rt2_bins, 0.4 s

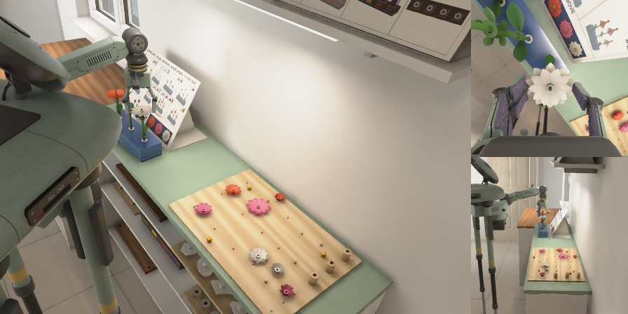R 694 61 197, 0 -1 -100, 38 -93 1, 79. Base. Camera -362 -563 878, 78 19 -59, 29 -95 7

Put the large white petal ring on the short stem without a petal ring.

0 128 128 120 128 128 128 96 128 128 128
